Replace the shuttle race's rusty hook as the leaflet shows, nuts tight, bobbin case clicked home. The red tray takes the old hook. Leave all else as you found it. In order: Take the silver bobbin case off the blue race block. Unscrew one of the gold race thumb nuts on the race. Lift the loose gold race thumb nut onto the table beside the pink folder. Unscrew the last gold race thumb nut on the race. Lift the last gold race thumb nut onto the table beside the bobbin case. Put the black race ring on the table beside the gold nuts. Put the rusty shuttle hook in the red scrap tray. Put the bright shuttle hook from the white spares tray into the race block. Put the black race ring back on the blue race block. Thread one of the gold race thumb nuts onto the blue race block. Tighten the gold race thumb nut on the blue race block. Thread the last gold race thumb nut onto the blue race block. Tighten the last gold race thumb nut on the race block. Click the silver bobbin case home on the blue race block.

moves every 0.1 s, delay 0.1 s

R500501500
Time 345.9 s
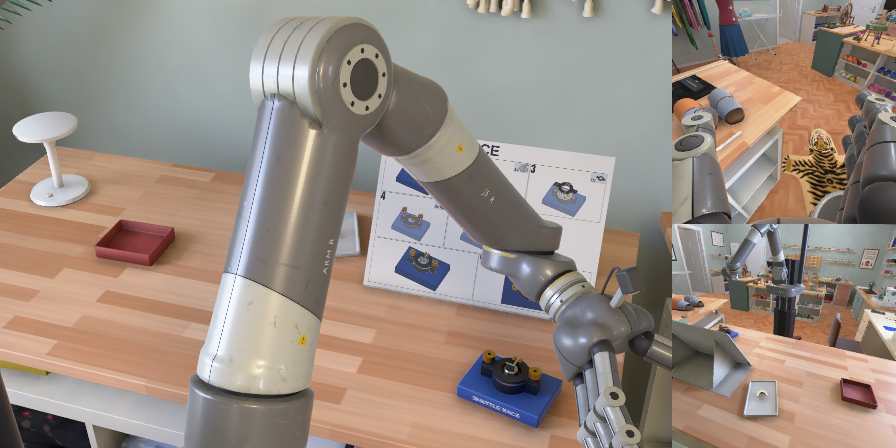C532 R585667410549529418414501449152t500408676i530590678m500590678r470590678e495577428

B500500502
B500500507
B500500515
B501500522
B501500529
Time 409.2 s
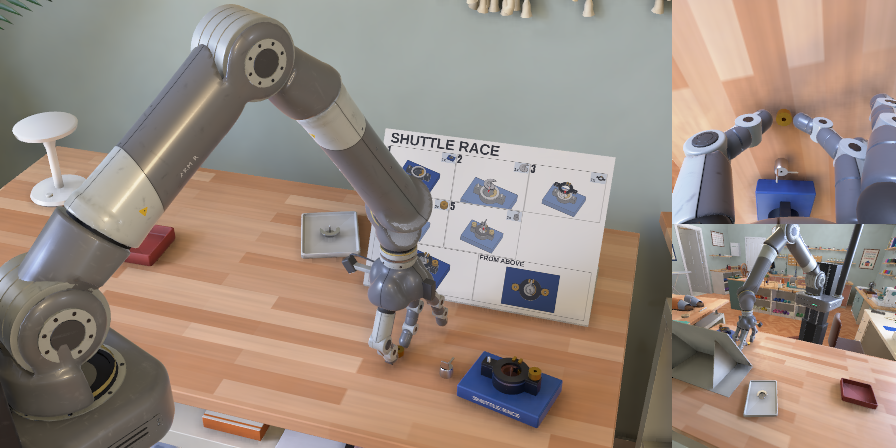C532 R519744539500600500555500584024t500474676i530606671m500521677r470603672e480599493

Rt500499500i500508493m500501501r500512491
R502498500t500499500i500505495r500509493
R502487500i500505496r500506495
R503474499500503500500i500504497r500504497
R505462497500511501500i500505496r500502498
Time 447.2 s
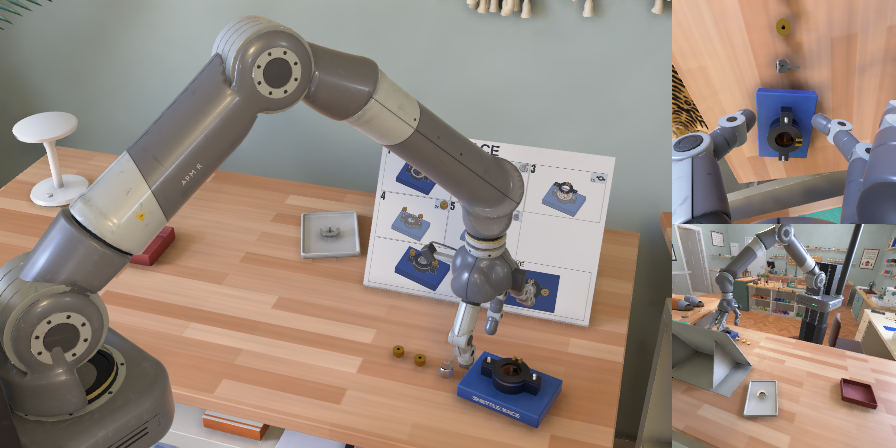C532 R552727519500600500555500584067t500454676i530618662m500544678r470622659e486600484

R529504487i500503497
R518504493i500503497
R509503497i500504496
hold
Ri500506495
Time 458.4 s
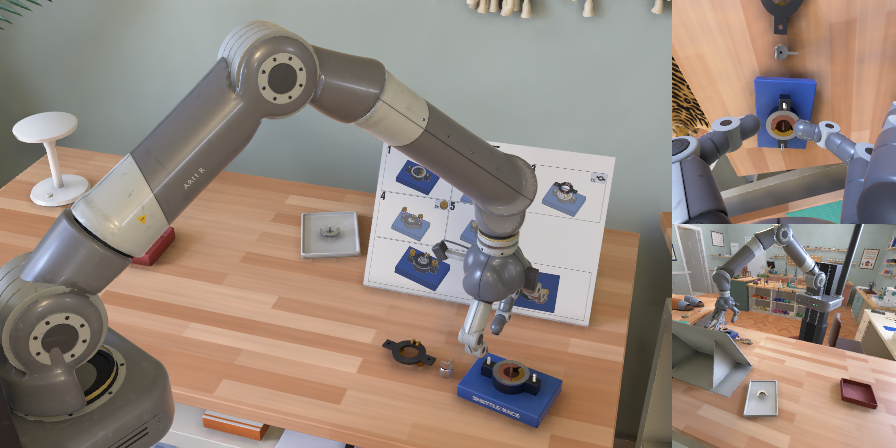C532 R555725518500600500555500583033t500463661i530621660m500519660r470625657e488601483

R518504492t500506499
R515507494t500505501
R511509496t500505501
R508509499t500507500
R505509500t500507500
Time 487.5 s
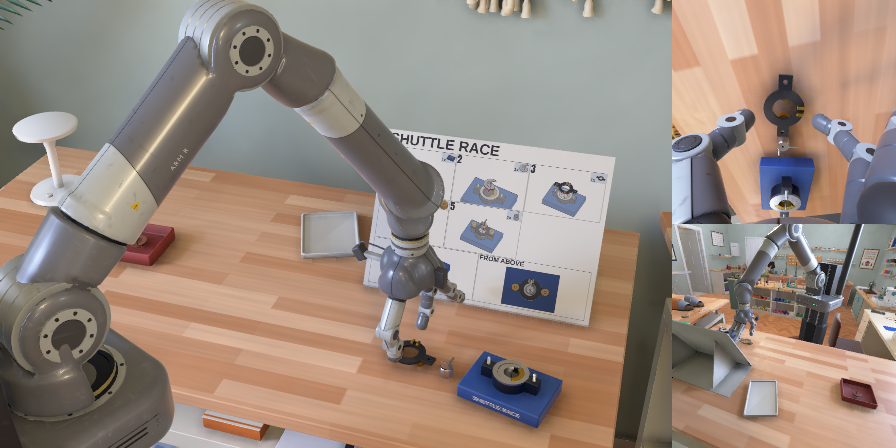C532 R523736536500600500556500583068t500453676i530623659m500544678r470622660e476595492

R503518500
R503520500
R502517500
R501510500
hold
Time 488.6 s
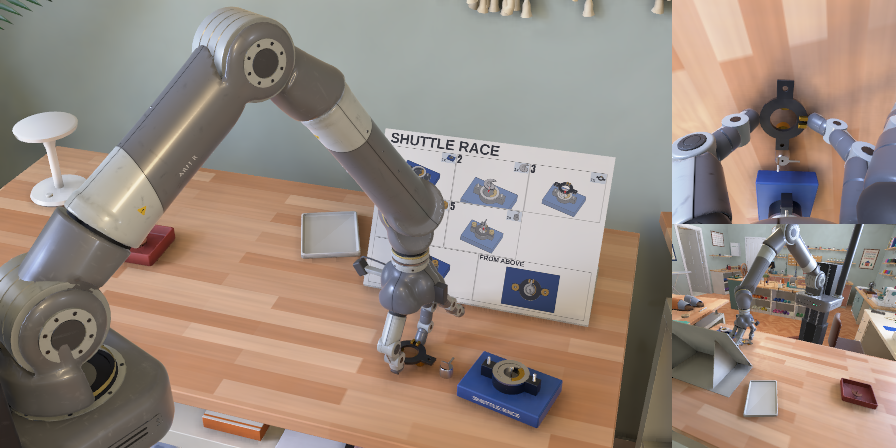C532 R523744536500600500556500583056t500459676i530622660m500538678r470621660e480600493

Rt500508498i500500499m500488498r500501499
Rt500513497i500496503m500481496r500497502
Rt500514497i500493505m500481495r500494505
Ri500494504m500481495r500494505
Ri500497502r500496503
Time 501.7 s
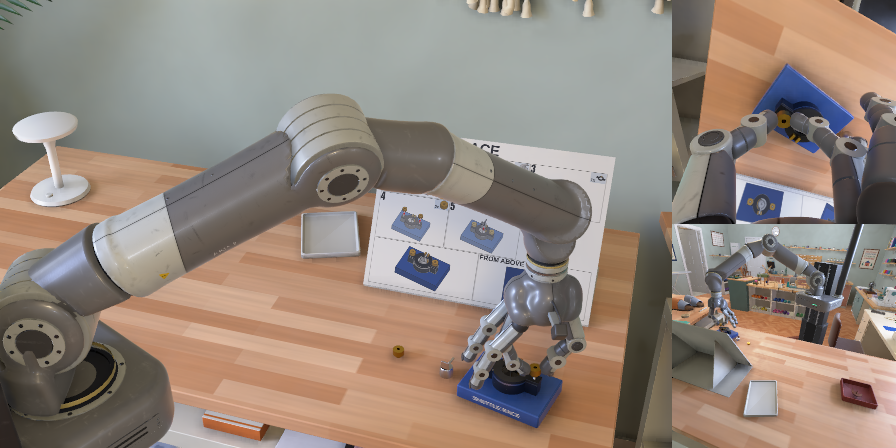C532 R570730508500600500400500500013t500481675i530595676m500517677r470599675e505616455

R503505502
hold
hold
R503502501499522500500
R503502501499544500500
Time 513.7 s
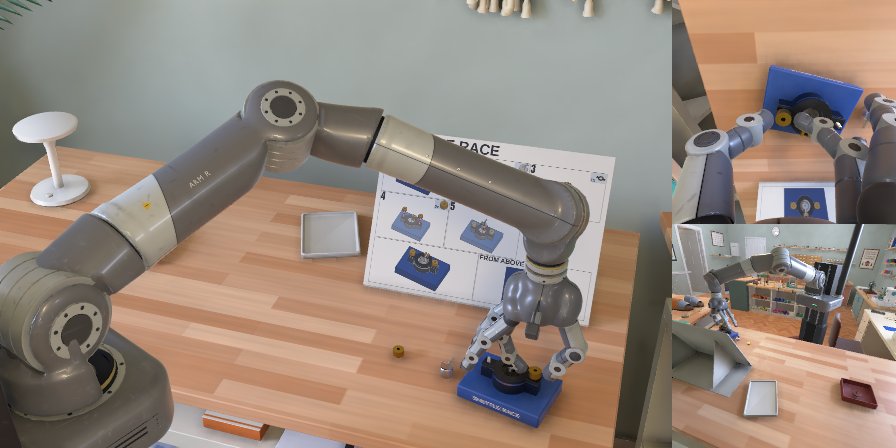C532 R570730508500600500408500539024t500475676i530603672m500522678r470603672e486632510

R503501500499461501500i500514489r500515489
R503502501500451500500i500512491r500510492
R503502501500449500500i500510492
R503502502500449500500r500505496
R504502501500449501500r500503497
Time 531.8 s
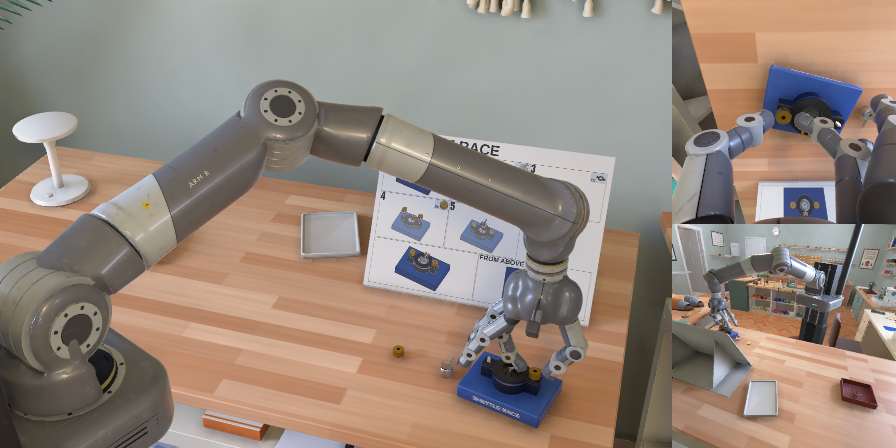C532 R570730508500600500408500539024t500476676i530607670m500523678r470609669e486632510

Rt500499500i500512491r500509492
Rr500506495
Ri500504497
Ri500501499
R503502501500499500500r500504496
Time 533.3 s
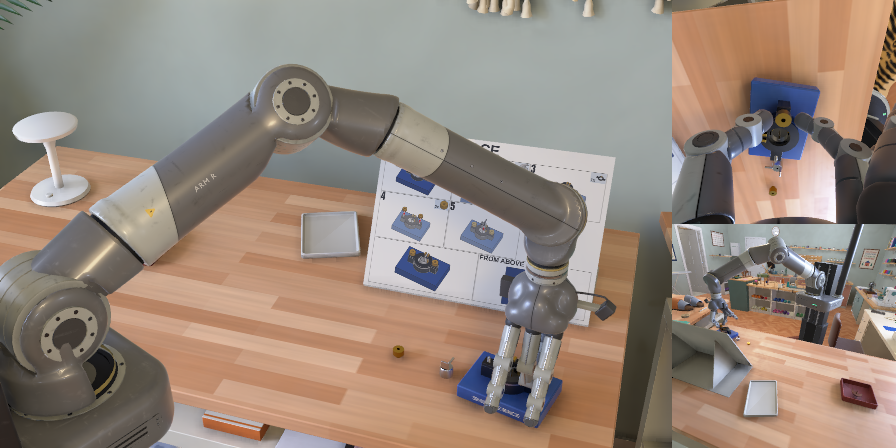C532 R570732508500600499462499407025t500474676i530622659m500523678r470620661e491621499

R503502501500449501500t500505500m500495500
R504502501500450501500
R504501501500467500500t500505500i500503497m500495500
R503501501500488500500t500502499m500496498
Rt500507497i500500499m500489495r500496503
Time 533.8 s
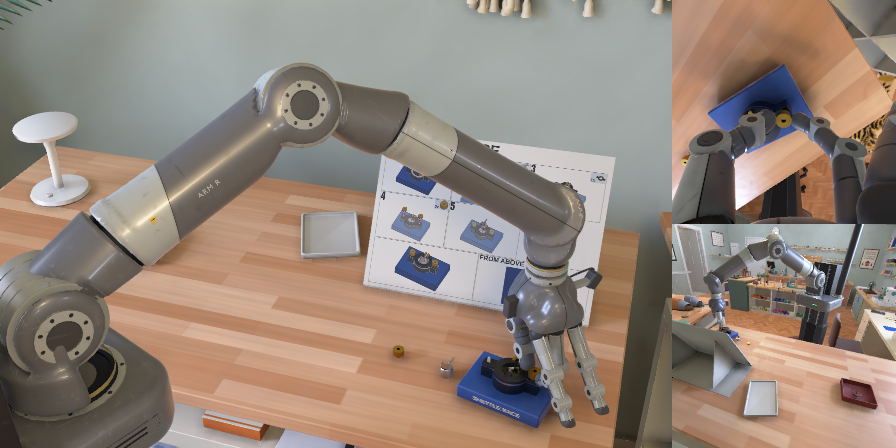C532 R570731508500600500540500408017t500479676i530621660m500519678r470625657e494617491

Rt500512495i500496503m500481492r500493506
Rt500512495i500494505m500480492r500493506
Rt500513495i500494504m500480492r500492506
Ri500496503r500492506
R503500502i500496502r500492506
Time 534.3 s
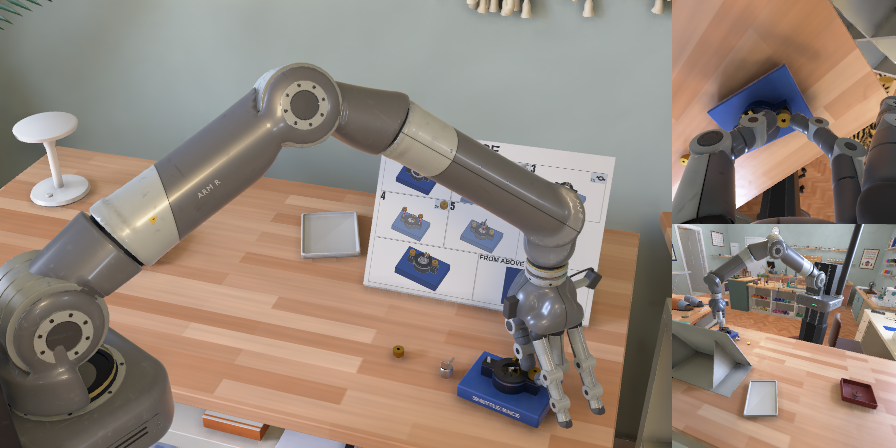C532 R570732508500600500540500408013t500480675i530612668m500517677r470615665e494617491

Ri500495503r500492505
Rr500492505
Ri500494504r500493504
Ri500494503r500493504
R503500502500507500500
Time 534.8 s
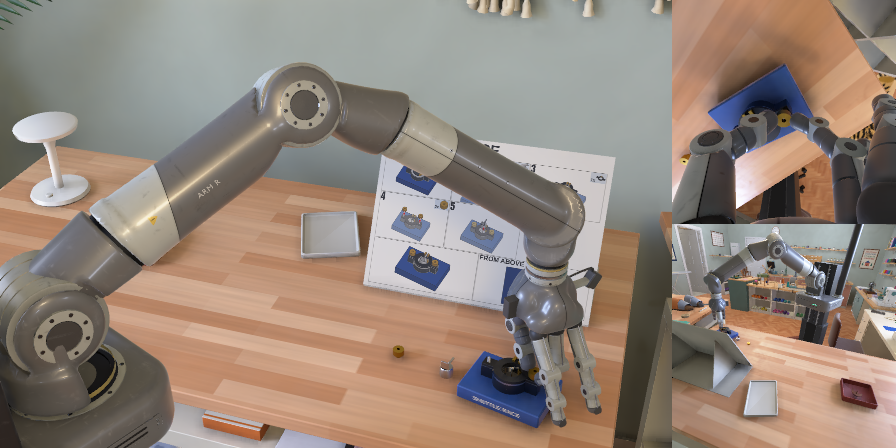C532 R570732508500600500540500408013t500481675i530605672m500517677r470604672e494617491

R503500502500525500500
R503500501500541501500t500511496i500496502r500497501
R503500501500546501500
R503501501499546500500i500495502r500497501
R503501501499547500500m500481492r500497501
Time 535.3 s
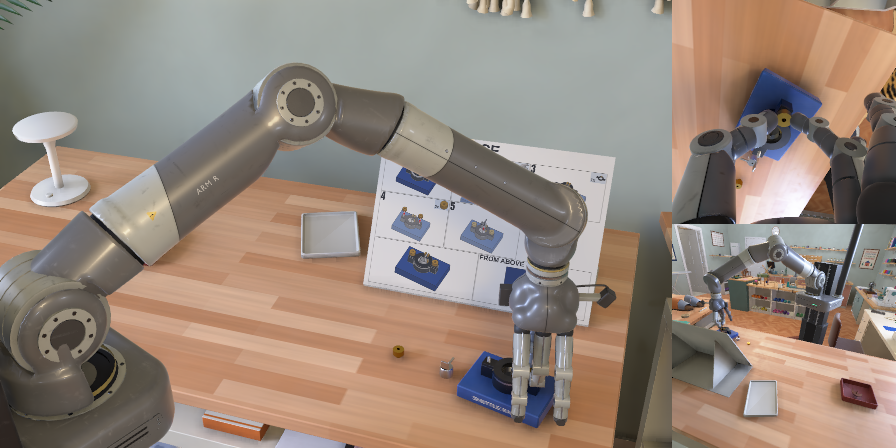C532 R570731508499600500479500402013t500481675i530598675m500517677r470598675e492619496

R503501501500547500500
R503501501499546500500
R503500501499538500500
R503501501499520500500t500511496i500499500m500482493
R503501501500506500500
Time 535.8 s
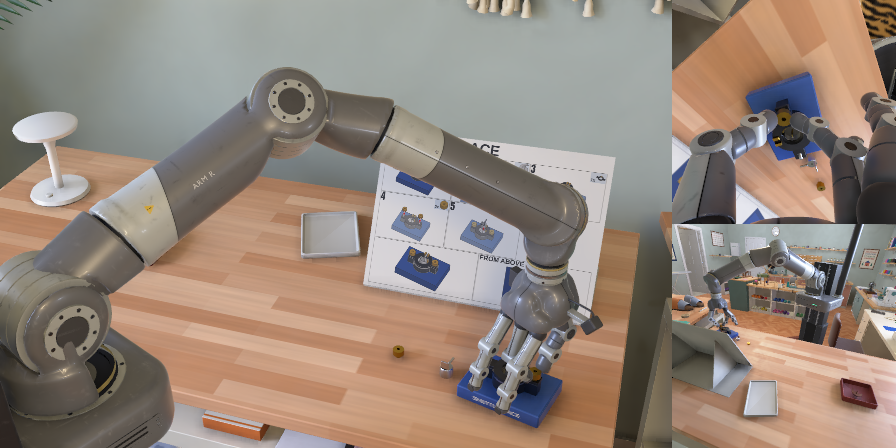C532 R570731508500600500416500447014t500480675i530595676m500517678r470595676e489624503

R504501499t500507497m500488495r500499501
Rt500505498m500491497
R504501500499503500500t500507498m500489496
R504501500499512500500t500509497m500486495
R504502500499519500500t500510496m500484493
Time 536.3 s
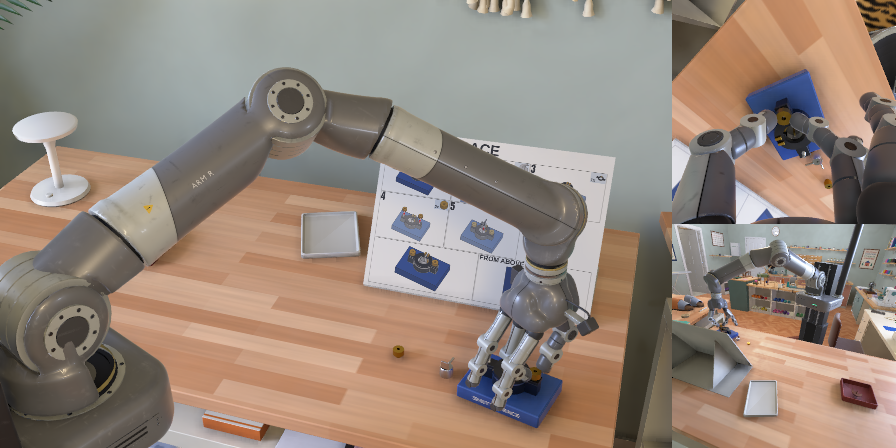C532 R570731508500600500412500453014t500480676i530594676m500517678r470594677e489625504

R504502500500522500500t500510496
R503502500500519500500t500511496
R503502500499510501500m500483493
R503502501
R503502501500500500500
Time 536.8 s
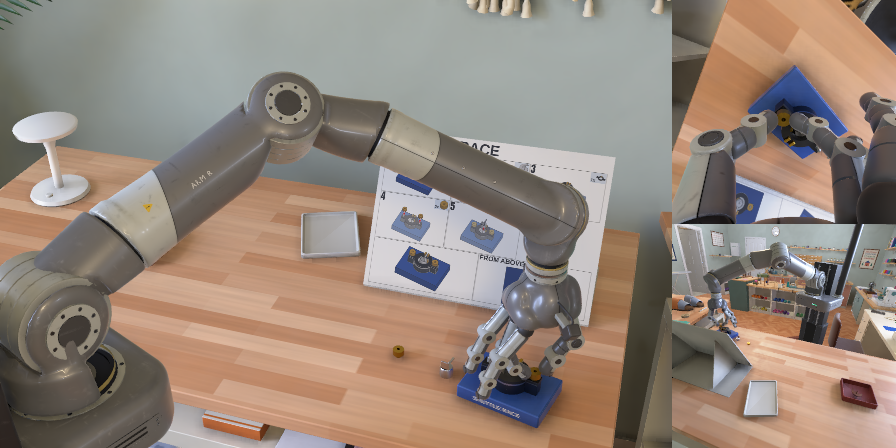C532 R570731508500600500402500481013t500481675i530594676m500517677r470594677e488627506

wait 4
R503503501
hold
hold
Rt500508497m500486495
Rt500503499m500494498
Rt500499500m500501500
Rt500498500m500502500
Rt500497500m500503500
Rt500497500m500503500
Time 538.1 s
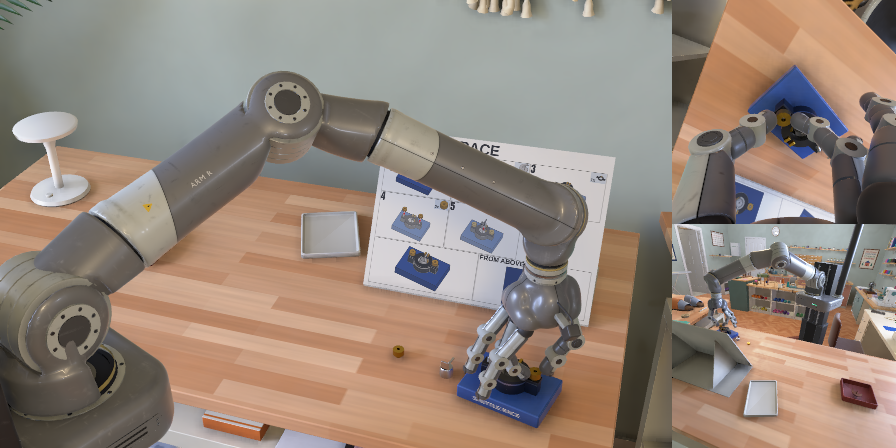C532 R570731508500600500402500480017t500479675i530594676m500519678r470594677e488627506

Rt500497500i500502499m500503500r500502499
Ri500504498r500504498
Ri500516491m500502500r500517491
R502495502500496500500i500520489r500522487
R500486503500491500500t500499500i500516490r500520487
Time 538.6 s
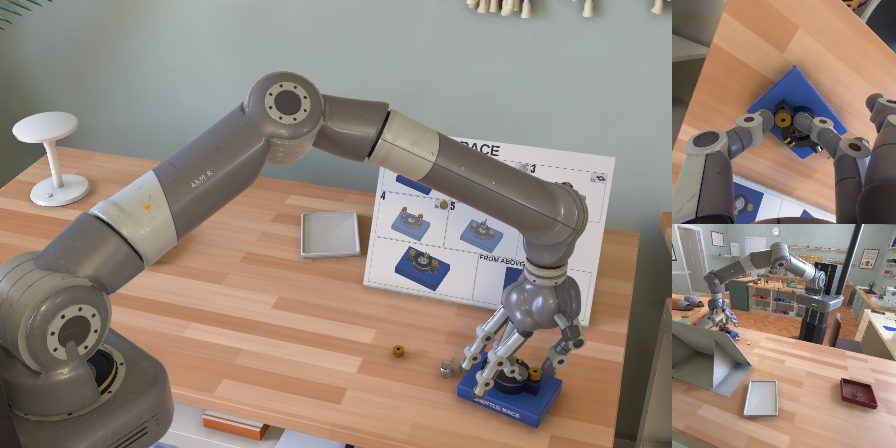C532 R570731508500600500402500480023t500476675i530604671m500522678r470605672e488627506

R493486507499477501500i500514490m500501500
R485492512499461501500i500510493r500508493
R481498514500453500500r500505495
R480500515500450501500i500504497r500504496
R479501514499450501500r500503497
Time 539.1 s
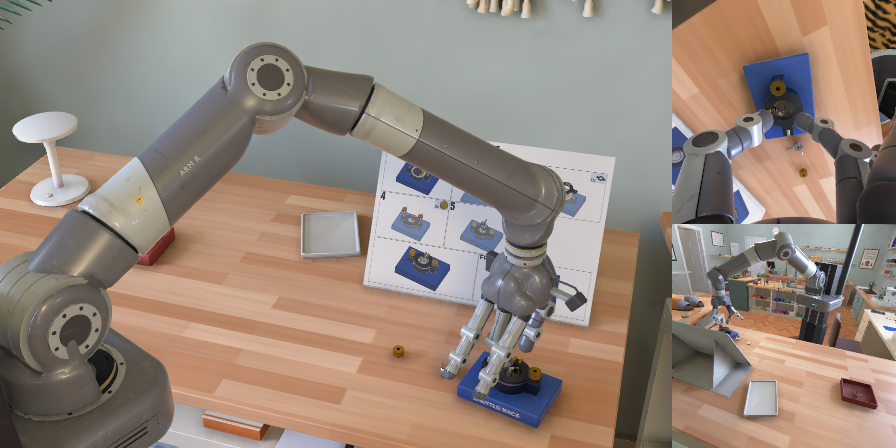C532 R562725513500600500433501426025t500475675i530623658m500523678r470620661e483616505

R480501515500450501500r500503497
R479501515500449501500
R479502514500449500500r500503497
R479502515500449501500r500506494
R480501515499450501500
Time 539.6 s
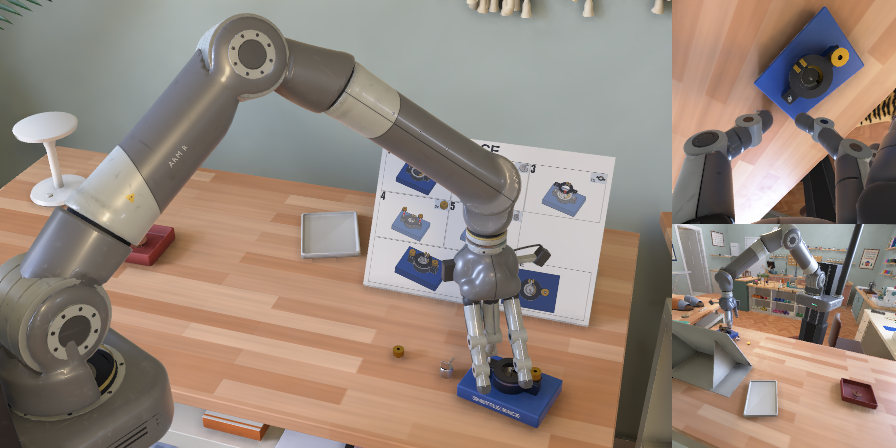C532 R549725521500600500526500403025t500475675i530625657m500523678r470618663e478604500

R480502514499450501500
R479502514500449501500
R479502514500450501500
R480502514500450501500
R480502514500450501500
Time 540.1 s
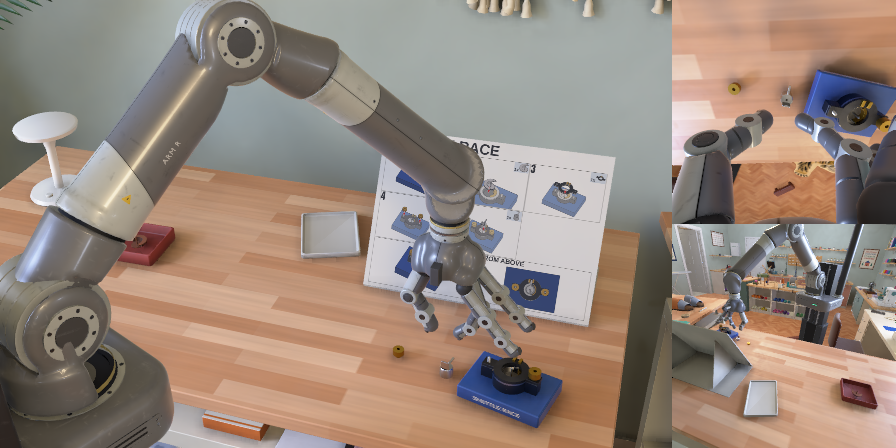C532 R536725528500600500595500468025t500475675i530625657m500523678r470619662e475595494

R479501514500450501500
R479504514500450501500
R479507514500450501500
R481517513500453501500
R484527511500459501500
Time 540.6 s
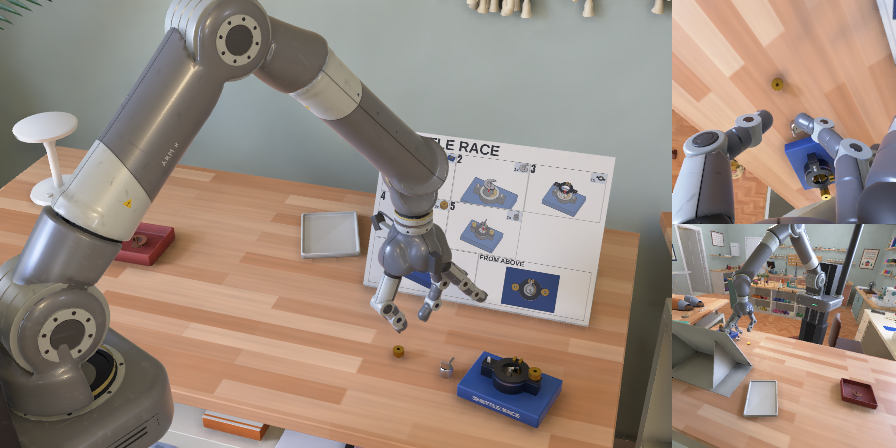C532 R523727536500600500580500560025t500475675i530625657m500523678r470619662e474590488

R490529507500473501500
R497526503500489500500
R500516501
R501507500
hold
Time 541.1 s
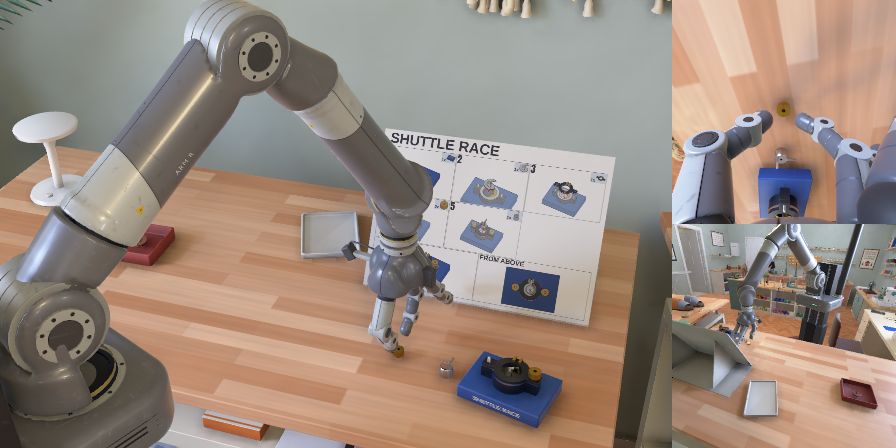C532 R519738539500600500555500583025t500475675i530625657m500523678r470619662e478595490

hold
R503509500
R503516500
R502518500
R502515500
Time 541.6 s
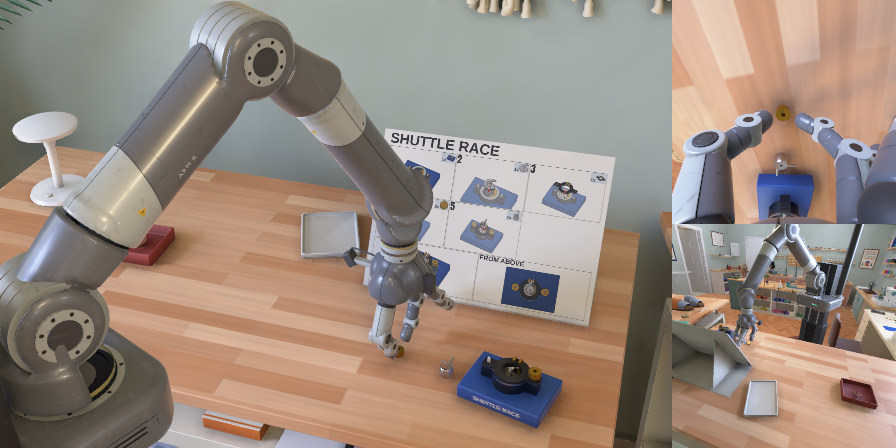C532 R519742539500600500556500583025t500475675i530625657m500523678r470619662e480597490

R501510500
hold
hold
Rt500503500m500496500
Rt500504500
Rm500496500
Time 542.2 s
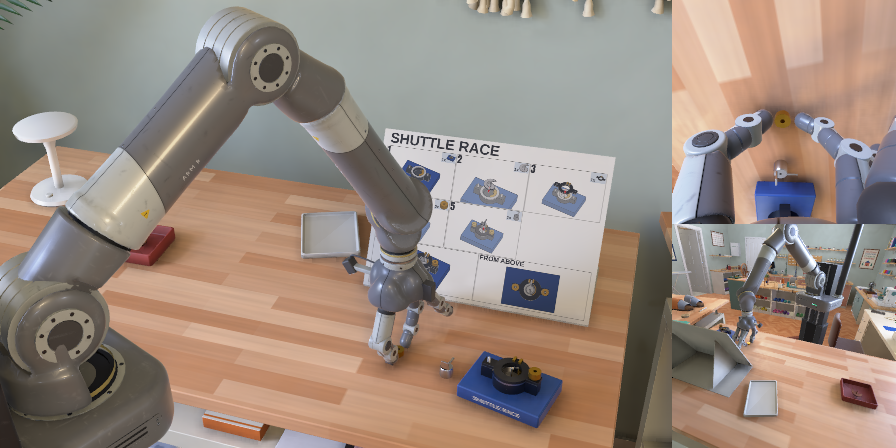C532 R519745539500600500556500583024t500475675i530625657m500523678r470619662e481600492

Rt500504500m500496500
Rt500499500m500499500
Rt500504499i500498501m500493498r500504496
Rt500509497i500495504m500485494r500501499
Rt500514495i500493506m500479491r500497502
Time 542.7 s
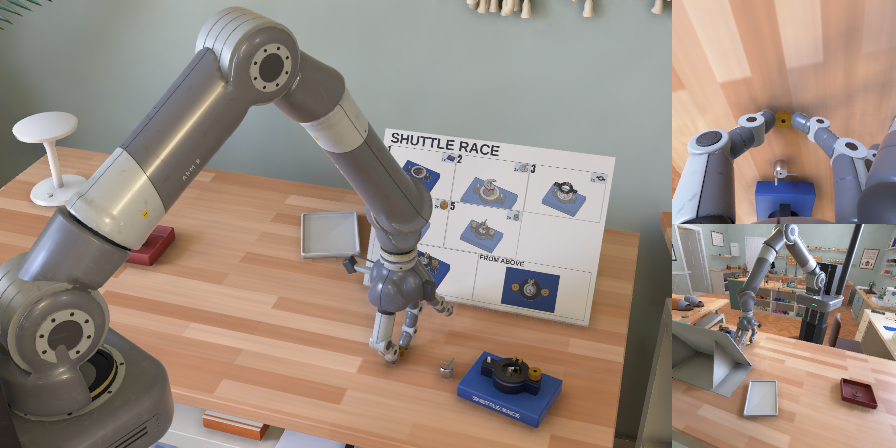C532 R519745539500600500556500583017t500478675i530624658m500518678r470619662e481600491

Ri500492506m500481492r500495504
Rt500513495i500492506m500481492r500495504
Ri500492506r500497502
Ri500492505
Ri500492505r500498501
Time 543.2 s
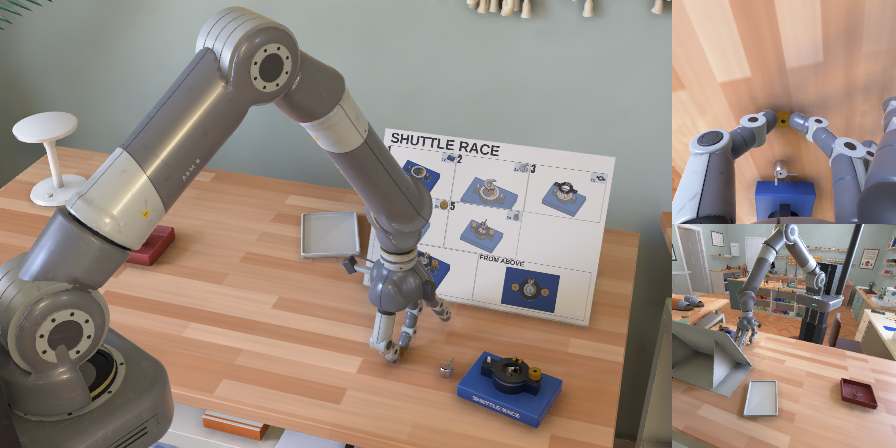C532 R519745539500600500556500583013t500480675i530613666m500516677r470610669e481600492

R502501500i500492505r500497502
R502495500i500492505r500496502
R502488500i500492504m500482493r500496502
R502478499
R504471498500496501500r500495502
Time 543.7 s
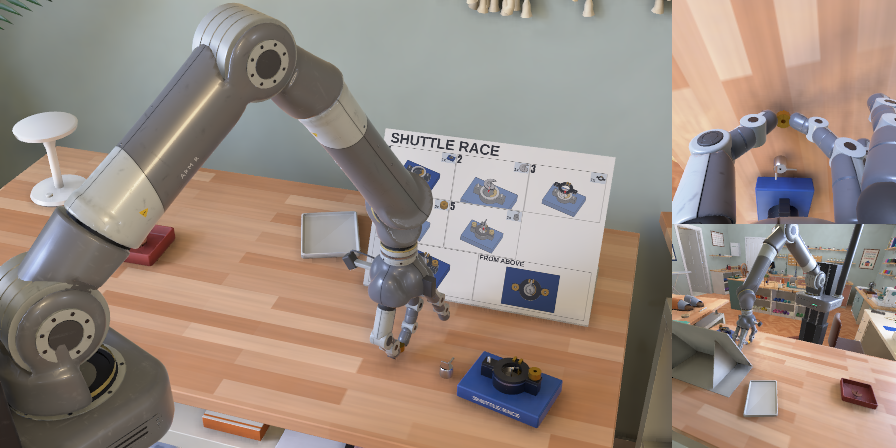C532 R519742539501600500556500583013t500480675i530600674m500516677r470605672e480598491

R511466494499482501500t500511496i500497501r500495503
R519468490499467501500i500497501r500495503
R525481487500457501500m500482493r500495502
R527494485500452501500m500483493r500498501
R527501486499452501500r500499500
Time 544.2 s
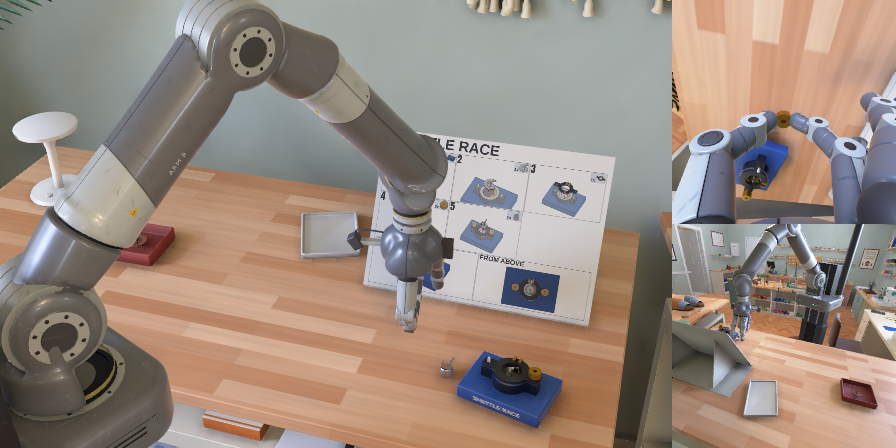C532 R525725535500600500514500599013t500480675i530595676m500517677r470598675e479591480

R526502487499453501500t500510496r500498501
R526502487500453500500
R526502486500454500500
R525502486500454500500
R525502488500454500500
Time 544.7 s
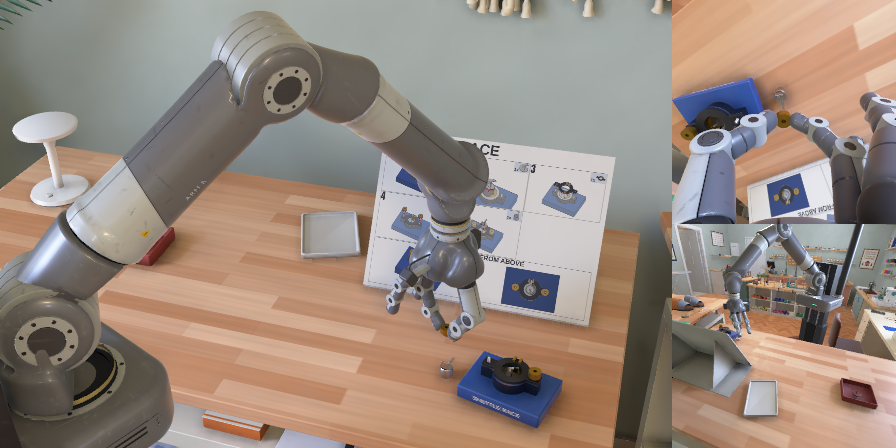C532 R539725527500600500430500571013t500480675i530595676m500517677r470595676e490596469

R525502488500454500500
R525502487500455500500
R523504488500459500500
R518507492500469500500
R512509496500480500500
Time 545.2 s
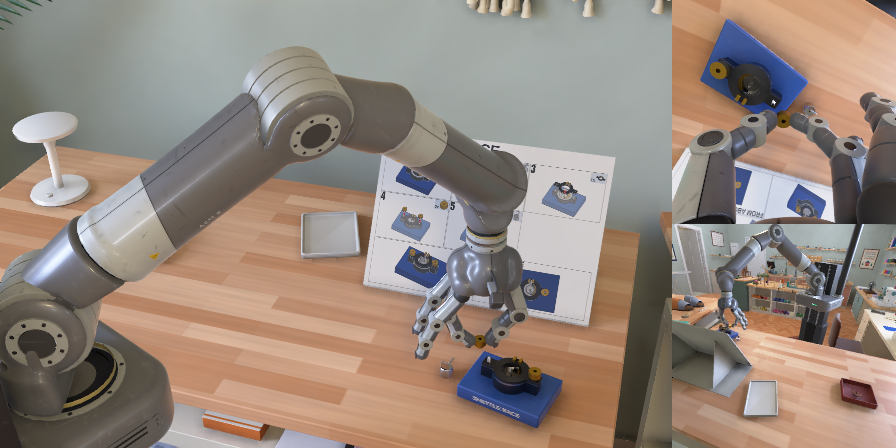C532 R551726520500600500400500493013t500480675i530595676m500517677r470595677e498604458

R507508499500490500500
R503505500
hold
hold
R503503501
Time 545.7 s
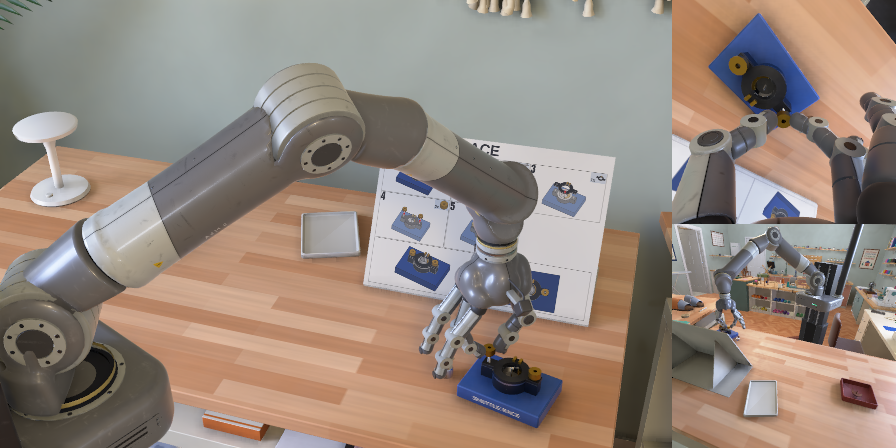C532 R554728518500600500403500474013t500480675i530595676m500517677r470595677e500607457

R503505501
R502506500
R502505500
R502505501
R503506501
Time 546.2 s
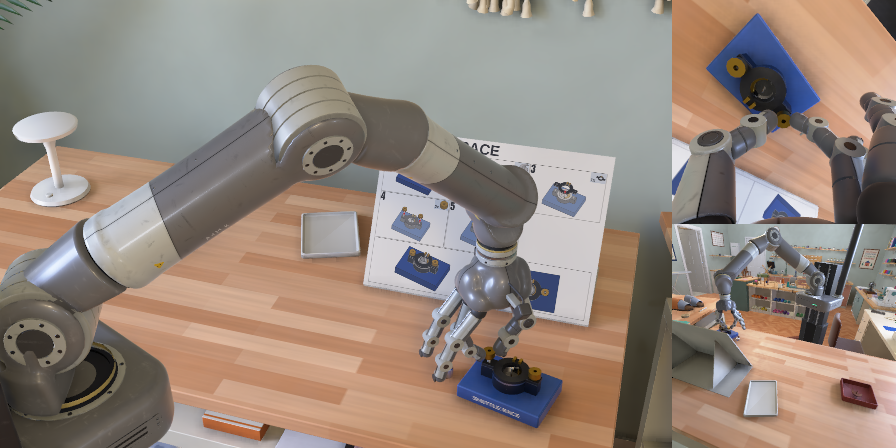C532 R554730518500600500403500474013t500480675i530595676m500517677r470595677e501608457

R503505501
hold
hold
R502502500499522501500
R502502500499545501500t500512496m500483493
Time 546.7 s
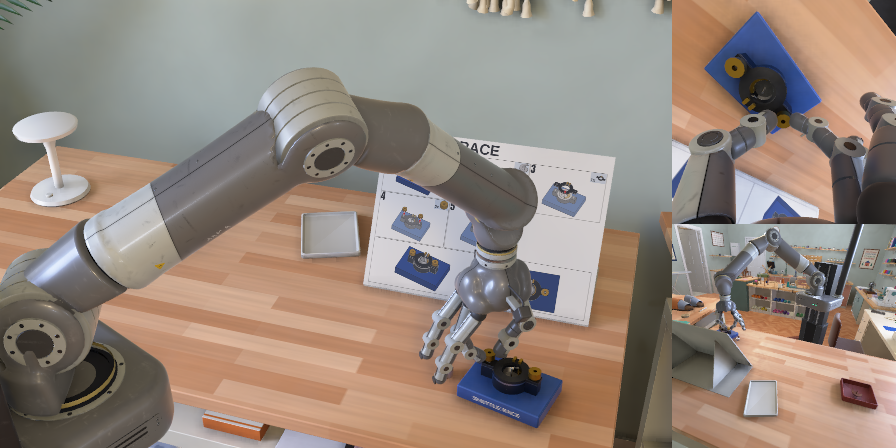C532 R554731518500600500403500474013t500480675i530595676m500516677r470595677e501608457

R502502501500552500500
R503502500500553500500
R503502500500554500500
R503502500499553500500
R502502500499552500500
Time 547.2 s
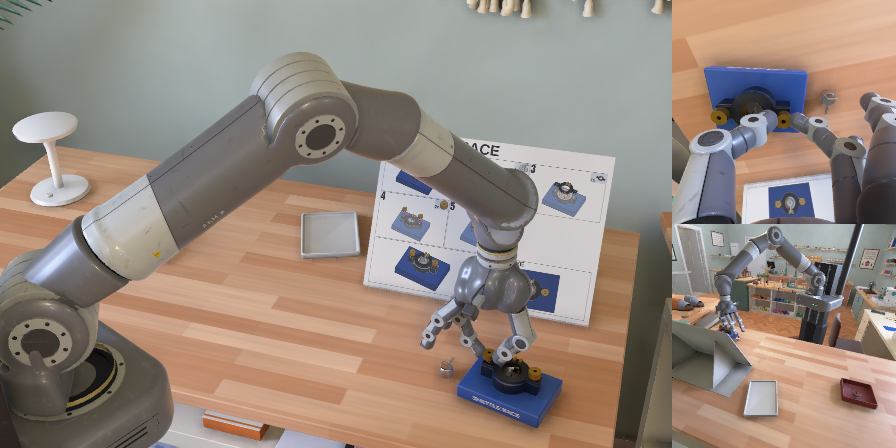C532 R554731519500600500423500564013t500480675i530595676m500516677r470595677e498606464

R502502500500552500500
R502502500500553501500
R502502500500553501500t500510496m500483493
R502502500499552500500
R502502500499552500500m500484494
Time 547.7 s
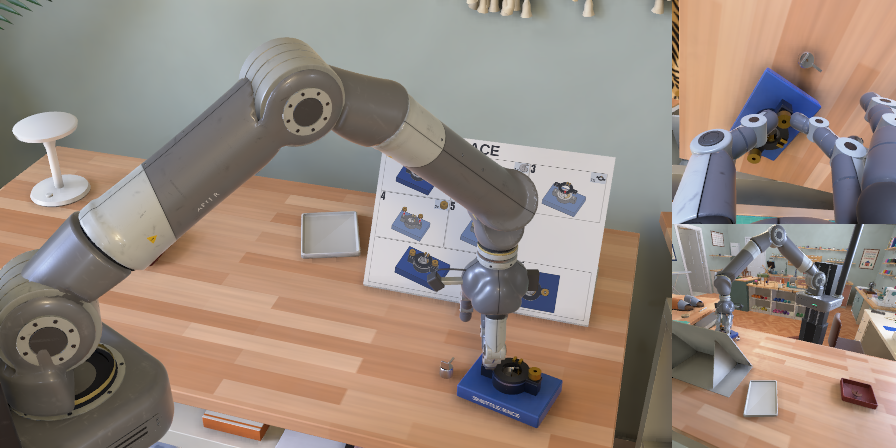C532 R554731519500600501514500599013t500481675i530595676m500517677r470595677e494604473

R502502500499552501500
R502502500500553501500
R502503500500553500500
R502502500499552500500
R502502500499552501500
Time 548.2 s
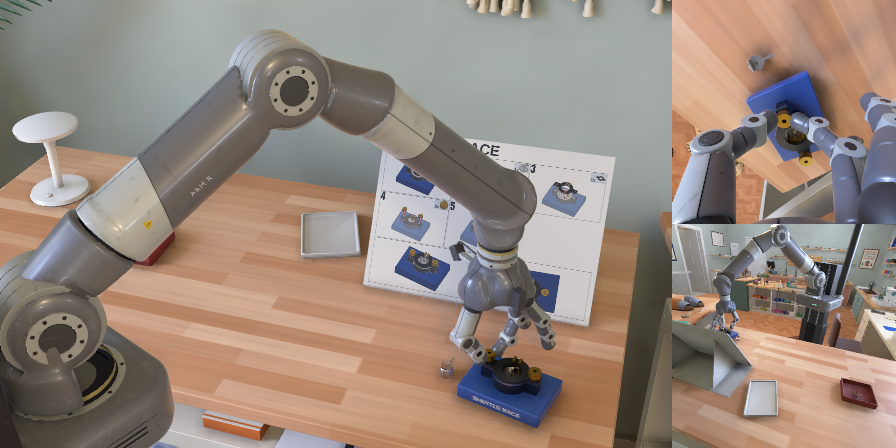C532 R554731519500600500592500539013t500481675i530595676m500517677r470595677e490604482

R502503500500552500500
R502503500500552500500
R502502500499553501500
R502503500499553501500
R502503500499552500500
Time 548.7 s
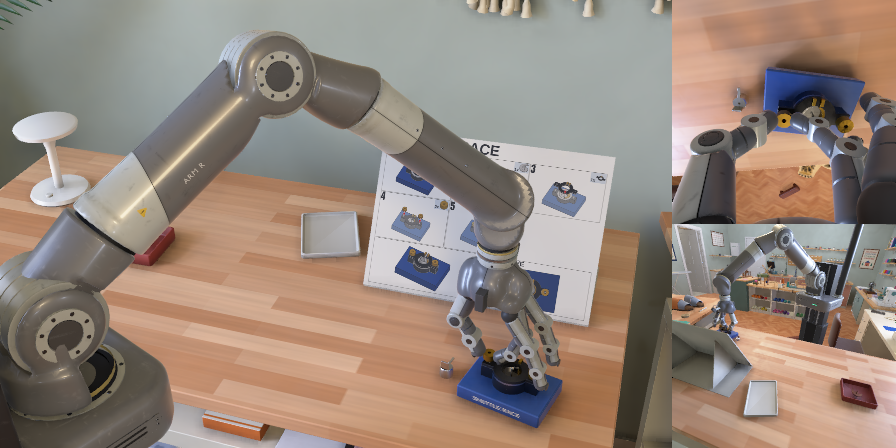C532 R554731519500600500582500442013t500481675i530595676m500517677r470595677e486606493

R502502500500552500500
R502503500500552500500
R502503500499552500500
R502502500499552500500
R502503501500552500500
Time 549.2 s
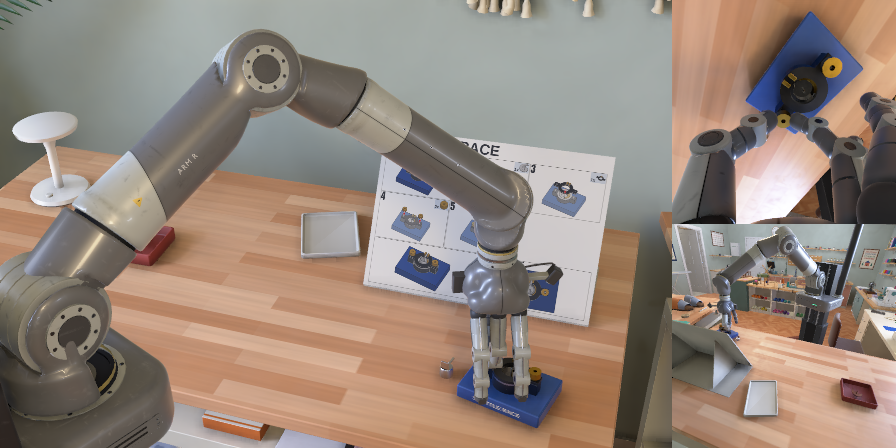C532 R554731518500600500494500400013t500480675i530595676m500516677r470595677e481610503

R502503501500553500500
R502502501500553501500
R502503501499552501500
R502503501499552500500
R502502501499552500500t500508498m500489496
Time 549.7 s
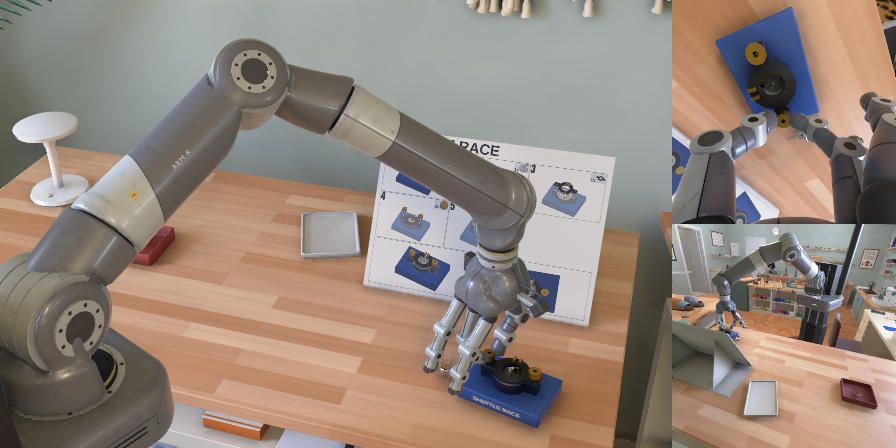C532 R554731518499600500412499453013t500480675i530595676m500516677r470595677e476618513

R502500500500552500500t500503499m500496499
R503499500500549500500t500499500m500501500e454515537
R503499501500530500500t500498500m500502500
Rt500497499m500503499
Rt500497499
